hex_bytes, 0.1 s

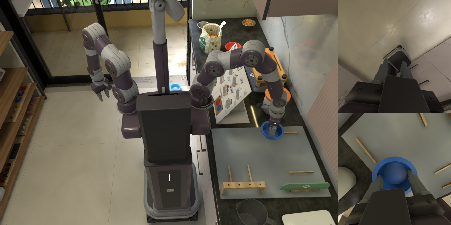R 491 1128 813, 11 99 -5, -40 0 -92, 71. L -433 1149 1093, 0 100 0, 74 0 67, 36. Base. Camera 1260, -3 77 64, 100 4 0

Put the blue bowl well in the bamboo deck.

8716F378A8008017BA2A78008008008008008009CC800800800
